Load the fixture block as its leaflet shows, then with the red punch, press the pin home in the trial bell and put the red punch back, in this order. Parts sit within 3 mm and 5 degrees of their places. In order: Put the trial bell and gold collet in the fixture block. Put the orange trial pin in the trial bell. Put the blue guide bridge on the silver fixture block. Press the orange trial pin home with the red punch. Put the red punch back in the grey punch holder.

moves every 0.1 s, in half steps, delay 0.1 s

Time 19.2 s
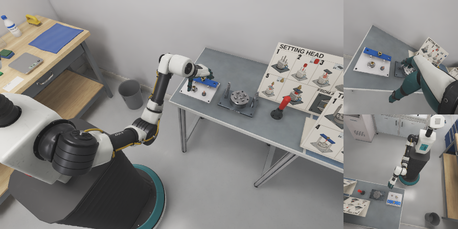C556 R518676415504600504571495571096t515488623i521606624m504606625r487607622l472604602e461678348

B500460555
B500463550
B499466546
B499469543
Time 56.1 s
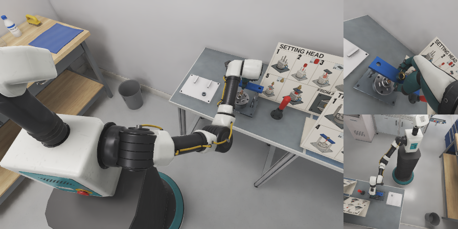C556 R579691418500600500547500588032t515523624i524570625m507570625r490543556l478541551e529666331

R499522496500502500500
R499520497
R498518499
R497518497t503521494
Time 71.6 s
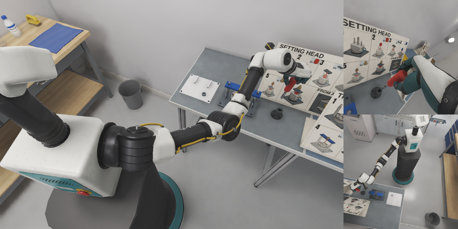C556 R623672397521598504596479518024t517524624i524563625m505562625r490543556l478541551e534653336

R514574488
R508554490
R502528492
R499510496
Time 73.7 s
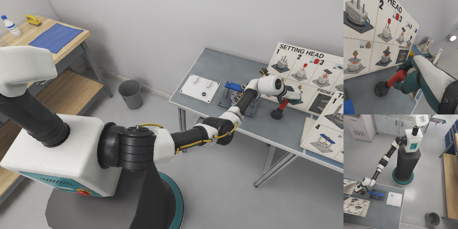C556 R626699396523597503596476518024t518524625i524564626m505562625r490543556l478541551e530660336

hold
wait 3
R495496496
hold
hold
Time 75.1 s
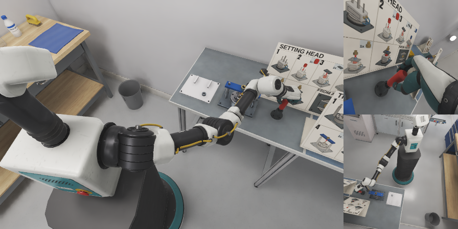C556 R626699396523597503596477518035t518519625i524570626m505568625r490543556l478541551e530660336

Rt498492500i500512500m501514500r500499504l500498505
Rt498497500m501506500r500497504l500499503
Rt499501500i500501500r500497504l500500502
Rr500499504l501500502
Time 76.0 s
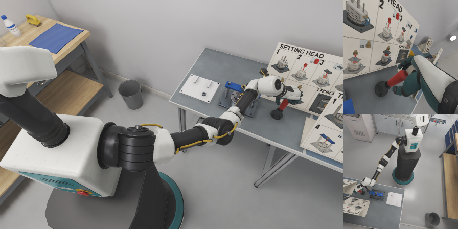C556 R626699396523597503596477518054t515512625i524581626m506581625r490540566l478539559e530660336

hold
R497490497t500492500i500509500m500508500
R497474497t500487500i500513500m500513500
R497454497
R495436496
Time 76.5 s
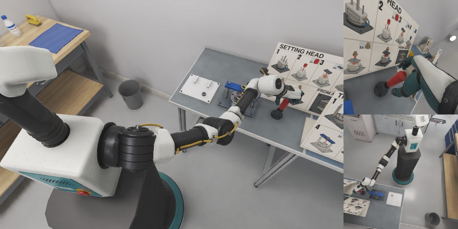C556 R626696396523597503596476518076t515501625i524593626m506593625r490540566l478539559e530660335

R493426496
R485422493501500498500
R471426491501500496500
R449436483502500492500
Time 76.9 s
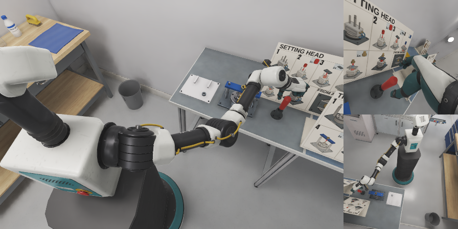C556 R624682395525597503595475517080t515499625i524594626m506594625r490540566l478539559e533658331

R431448479503500490500
R418458475503500490500
R421464476503500490500
R434474483502498492500
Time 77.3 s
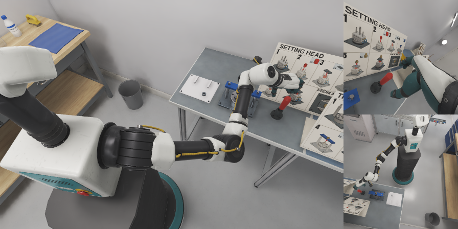C556 R610674391531595505593468517080t515499625i524594626m506594625r490540566l478539559e537661315

R451480488502498494500
hold
R490494499
hold
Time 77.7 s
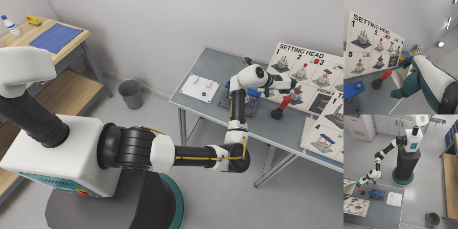C556 R604672389534594506592465517080t515499625i524594626m506594625r490540566l478539559e538660310

hold
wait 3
R498496499
R500496500
hold
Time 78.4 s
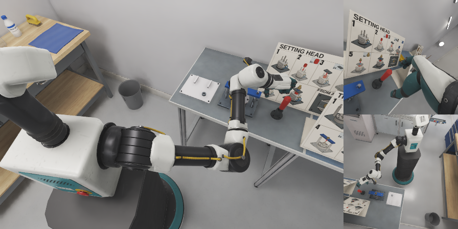C556 R605672390534594506592466517080t515499625i524594626m506594625r490540566l478539559e538660310

hold
hold
hold
hold
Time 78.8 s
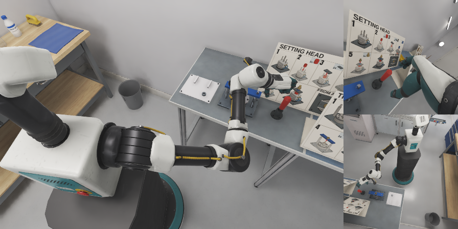C556 R605672390534594506592466517080t515499625i524594626m506594625r490540566l478539559e538660310

hold
hold
hold
hold
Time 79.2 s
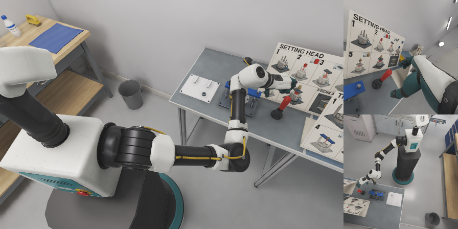C556 R605672390534594506592466517080t515499625i524594626m506594625r490540566l478539559e538660310

done
